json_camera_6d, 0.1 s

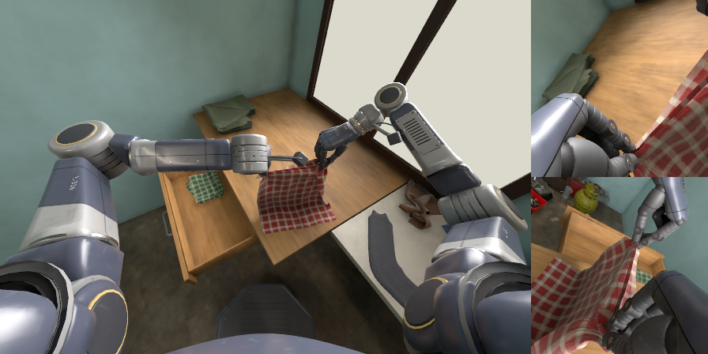R 194 -47 586, -8 62 78, -99 6 -14, 0, tips 19 41 124, 22 54 127, 4 42 123, -13 47 121, -27 49 110. L -6 -19 563, 0 56 83, -7 83 -56, 0, tips 21 -41 124, 24 -53 127, 5 -38 119, -10 -43 56, -22 -42 51. Base. Head 0 52. Camera 1407, 0 -61 -79
{"right": {"position": [0.194, -0.047, 0.586], "rotation": [0.132, 0.780, -0.612, -0.988, 0.056, -0.142], "gripper": 0.000, "thumb": [0.019, 0.041, 0.124], "index": [0.022, 0.054, 0.127], "middle": [0.004, 0.042, 0.123], "ring": [-0.013, 0.047, 0.121], "little": [-0.027, 0.049, 0.110]}, "left": {"position": [-0.006, -0.019, 0.563], "rotation": [0.998, 0.055, -0.039, -0.068, 0.829, -0.555], "gripper": 0.000, "thumb": [0.021, -0.041, 0.124], "index": [0.024, -0.053, 0.127], "middle": [0.005, -0.038, 0.119], "ring": [-0.010, -0.043, 0.056], "little": [-0.022, -0.042, 0.051]}, "base": [0.000, 0.000, 0.000], "head": [0.001, 0.906]}

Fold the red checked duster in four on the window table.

{"right": {"position": [0.191, -0.051, 0.613], "rotation": [0.081, 0.785, -0.614, -0.995, 0.030, -0.092], "gripper": 0.000, "thumb": [0.020, 0.076, 0.105], "index": [0.018, 0.027, 0.114], "middle": [0.005, 0.036, 0.120], "ring": [-0.013, 0.047, 0.121], "little": [-0.027, 0.050, 0.110]}, "left": {"position": [-0.010, -0.023, 0.591], "rotation": [0.999, 0.034, -0.024, -0.042, 0.820, -0.571], "gripper": 0.000, "thumb": [0.021, -0.076, 0.104], "index": [0.018, -0.031, 0.116], "middle": [0.004, -0.033, 0.115], "ring": [-0.011, -0.043, 0.055], "little": [-0.022, -0.042, 0.051]}, "base": [0.000, 0.000, 0.000], "head": [0.002, 0.906]}
